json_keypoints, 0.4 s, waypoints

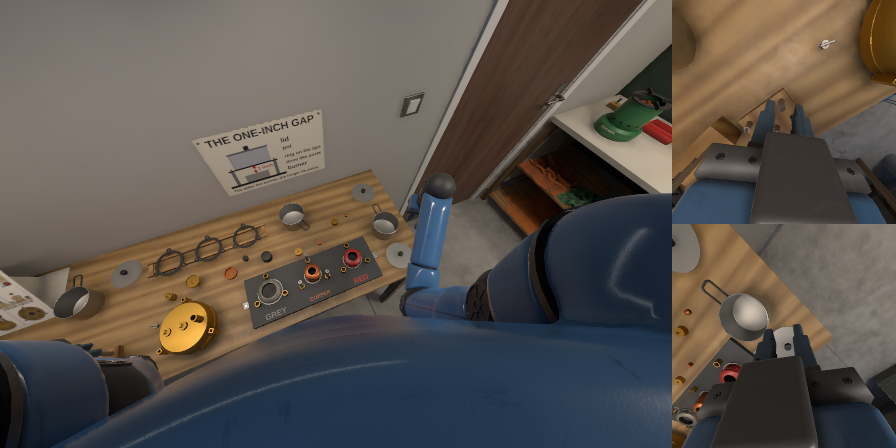R 444 -385 164, 16 -8 -98, -43 -90 0, 27. L 247 691 103, 17 -12 -98, -58 -82 0, 27. Base. Camera 94 -13 859, 48 -11 -87, -22 -98 0
{"right": {"points": [424.5, -375.6, 282.1, 453.8, -363.4, 164.0, 433.6, -406.0, 164.0]}, "left": {"points": [227.0, 705.5, 220.7, 233.3, 671.9, 103.3, 260.3, 710.1, 103.2]}, "base": [0.0, 0.0, 0.000]}

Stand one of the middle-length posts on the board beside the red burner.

{"right": {"points": [424.9, -376.5, 281.6, 454.1, -364.2, 163.5, 433.9, -406.7, 163.5]}, "left": {"points": [223.5, 709.7, 219.8, 228.4, 677.3, 102.0, 255.3, 715.5, 101.9]}, "base": [0.0, -0.2, 0.000]}
